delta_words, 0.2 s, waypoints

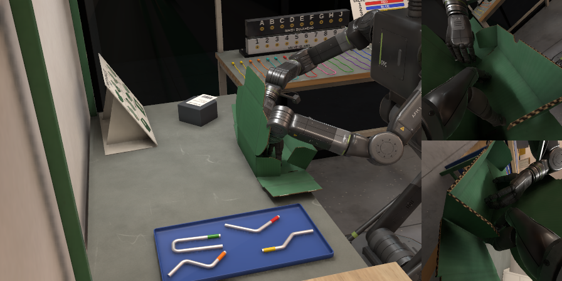R 108 755 1576, -57 82 -2, 2 -1 -100, 0, tips 14 37 124, 20 49 125, 5 50 124, -12 50 121, -27 51 109. L 160 782 1425, -3 100 3, 18 3 -98, 96, tips 15 13 122, 21 -106 124, 3 -107 125, -13 -107 121, -28 -103 103. Base. Camera 1646, -3 44 90, 100 6 0

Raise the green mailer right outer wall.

R right 1 down 13 away 1 tipright 1 open 1t506529487i499481491m500495497r501498499l501499500 L right 4 down 16 near 1 cw 1 tipright 1 close 6t497493501i500500500m502510502r500501500l500499499 B500500500
